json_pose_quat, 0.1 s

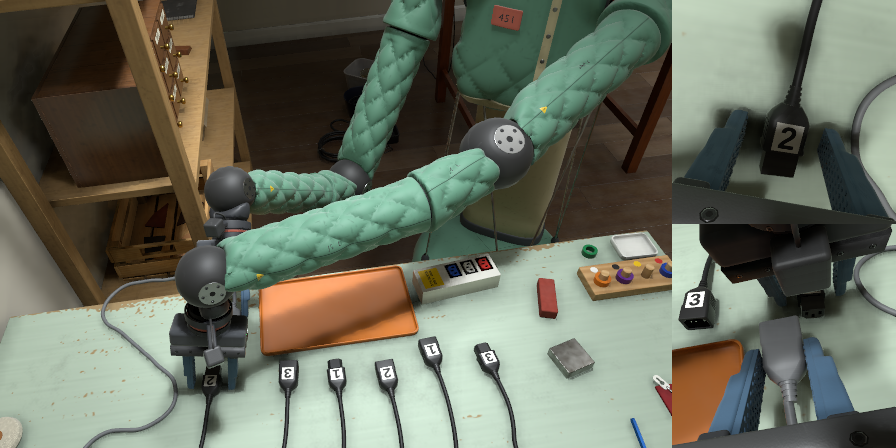R 936 -274 63, 71 38 -59, 54 -83 11, 30. L 1041 -252 20, 28 -2 -96, 47 -87 15, 54. Camera 1317 168 799, -61 -36 -70, -46 89 -6
{"right": {"position": [0.936, -0.274, 0.063], "rotation": [0.079, -0.849, -0.277, -0.443], "gripper": 0.030}, "left": {"position": [1.041, -0.252, 0.020], "rotation": [0.045, 0.957, 0.253, 0.134], "gripper": 0.054}}

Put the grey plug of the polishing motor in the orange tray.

{"right": {"position": [0.905, -0.242, 0.069], "rotation": [0.120, -0.838, -0.309, -0.433], "gripper": 0.000}, "left": {"position": [1.037, -0.251, 0.033], "rotation": [0.043, 0.957, 0.253, 0.136], "gripper": 0.058}}
